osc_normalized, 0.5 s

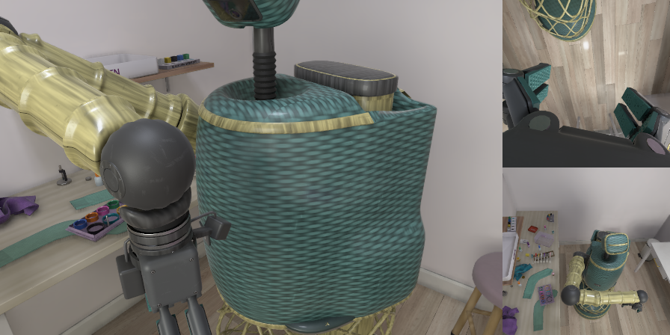R 326 295 228, 0 0 -100, 0 100 0, 112. Base. Camera 370 627 597, -37 -83 -42, -90 43 -4

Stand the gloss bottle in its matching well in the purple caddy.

[0.006, -0.004, -0.001, 0.000, 0.000, 0.000, -1.00, 0.000, 0.000, -0.431]
